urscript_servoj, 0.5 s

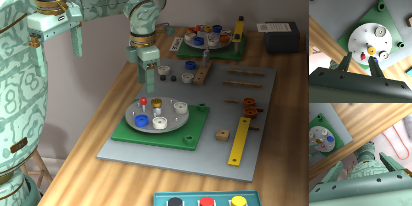R joints 137 12 -87 102 -90 113 -125, 349 12 294, 0 0 -100, 0 -100 0, 110. L joints 93 66 -71 130 140 -126 -16, 392 276 125, 1 0 -100, 83 -56 1, 50. Torso joints 265. Base. Camera 1135 -722 794, -50 70 -51, 82 57 -4
servoj([2.3966, 0.2026, -1.5100, 1.7719, -1.5671, 1.9788, -2.1864]) # right
rq_move(0) # right
servoj([1.6211, 1.1520, -1.2311, 2.2614, 2.4404, -2.2064, -0.2762]) # left
rq_move(139) # left
set_torso([0.265])
set_base([0.000, 0.000, 0.0000])

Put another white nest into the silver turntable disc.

servoj([1.4798, 1.5879, -1.1590, 2.3150, 2.3554, -2.0526, -0.7205]) # left
rq_move(138) # left
set_base([0.000, 0.000, -0.0002])
